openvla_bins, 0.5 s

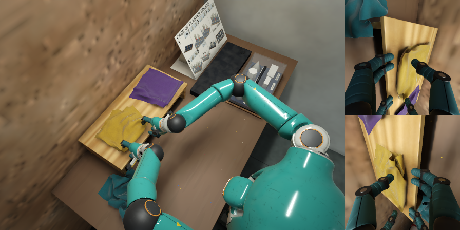R -114 55 1084, -55 9 83, 65 67 35, 36, tips 0 -27 146, 12 26 147, -12 26 147. L -193 154 1028, -54 7 84, -65 -67 -36, 37, tips 0 28 145, 12 -26 146, -12 -26 146. Base. Camera 1121, -4 -51 -86

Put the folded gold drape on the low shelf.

132 129 125 128 128 128 73 128 128 128 128 128 128 128 128 128 131 129 126 128 129 128 74 128 128 128 128 128 128 128 128 128 128 128 128
